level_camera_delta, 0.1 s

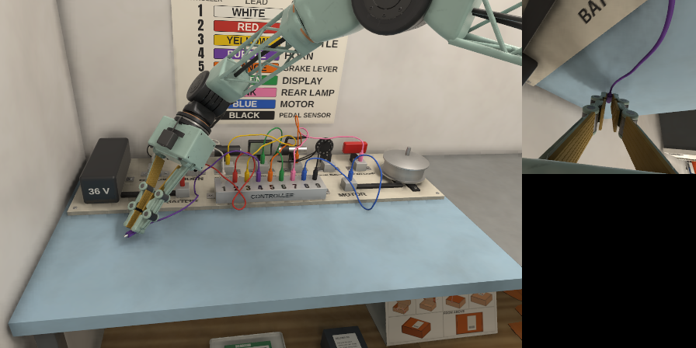R -243 515 681, -41 70 -59, 83 2 -55, 11. Base. Camera 1414, 3 49 87, 100 -6 0

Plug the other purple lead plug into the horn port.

R500453500519494495489 B500500500
